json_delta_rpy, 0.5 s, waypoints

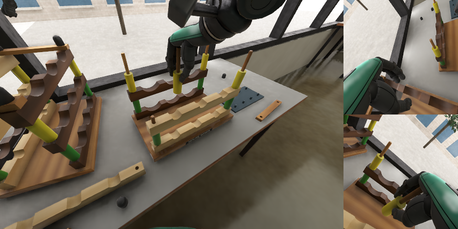R 516 -19 1025, 16 9 -98, 81 56 19, 18, tips 15 29 124, 24 62 126, 6 63 125, -10 43 56, -22 41 51. L 491 333 1162, 0 1 -100, -90 43 0, 40, tips 15 -19 124, 23 -74 125, 6 -75 126, -10 -41 66, -22 -39 59. Base. Head 0 30. Camera 202 0 1184, 70 0 -71, 0 -100 0

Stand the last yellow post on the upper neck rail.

{"right": {"position": {"x": -92.4, "y": 66.0, "z": 2.8}, "rotation": {"roll": 0.3, "pitch": 0.2, "yaw": 1.3}, "grip": 0.04, "thumb": {"thumb_x": 2.7, "thumb_y": 16.8, "thumb_z": -5.0}, "index": {"index_x": -1.8, "index_y": -9.9, "index_z": -3.2}, "middle": {"middle_x": -0.1, "middle_y": -6.3, "middle_z": -2.5}, "ring": {"ring_x": -0.1, "ring_y": 0.3, "ring_z": -0.2}, "little": {"little_x": 0.5, "little_y": -0.4, "little_z": -0.2}}, "left": {"position": {"x": 0.1, "y": 0.4, "z": 0.1}, "rotation": {"roll": 0.0, "pitch": 0.0, "yaw": -0.7}, "thumb": {"thumb_x": -0.1, "thumb_y": 0.0, "thumb_z": 0.0}, "index": {"index_x": -0.1, "index_y": 0.2, "index_z": 0.0}, "ring": {"ring_x": 0.0, "ring_y": -0.2, "ring_z": 0.2}, "little": {"little_x": 0.3, "little_y": -0.4, "little_z": -0.4}}, "base": {"forward": 0.1, "left": 0.4, "turn_left": 0.0}, "head": {"pan": -0.1, "tilt": 0.0}}
